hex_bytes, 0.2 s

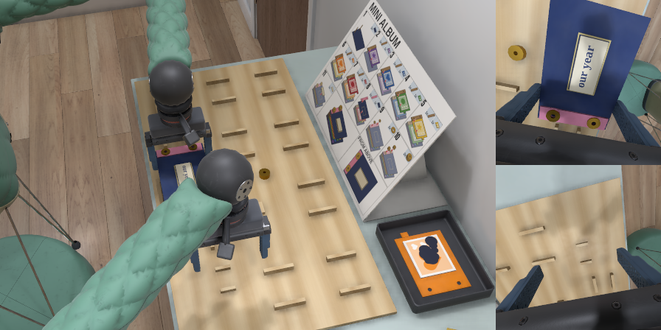R -50 933 668, 0 100 0, -97 0 -23, 110. L -163 991 968, 0 100 0, -97 0 -23, 105. Camera 1065, -1 72 69, 100 2 0

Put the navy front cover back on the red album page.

7FF800800800800800000800800854800800800230
